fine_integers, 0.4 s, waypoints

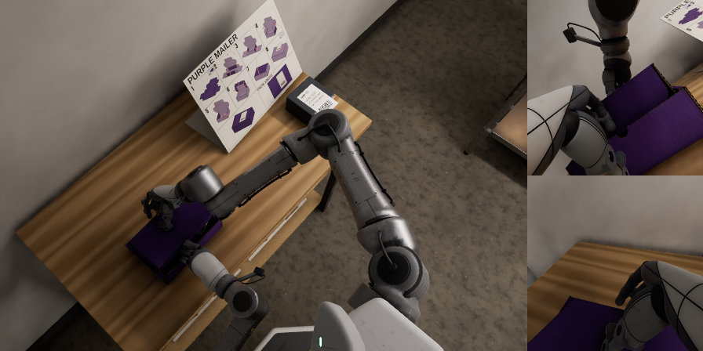R 663 -17 96, -14 57 -81, 99 3 -15, 17, tips 16 29 121, 17 77 124, 7 47 80, -10 44 71. L 526 -28 70, 63 2 -77, -77 -3 -63, 20, tips 15 -25 122, 17 -74 124, 7 -47 80, -11 -43 71. Base. Camera 170 115 1303, 27 -33 -90, -74 -67 2
66292,-1734,9555,-18357,-18051,-4277,1652,1626,2894,12070,1704,7651,12360,686,4681,8009,-1048,4371,7091,52601,-2784,6991,-18533,17859,-6387,2015,1542,-2455,12205,1730,-7448,12354,689,-4733,7977,-1075,-4335,7127,0,0,0

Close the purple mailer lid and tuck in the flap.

65875,-1688,8480,-18310,-19212,-5996,2899,1422,1670,12376,1649,7638,12401,687,4745,8005,-1035,4386,7037,50655,-2241,8093,-18556,17888,-6360,2430,1562,-2448,12208,1630,-8248,12454,689,-4738,7941,-1077,-4320,7079,11,-14,-3
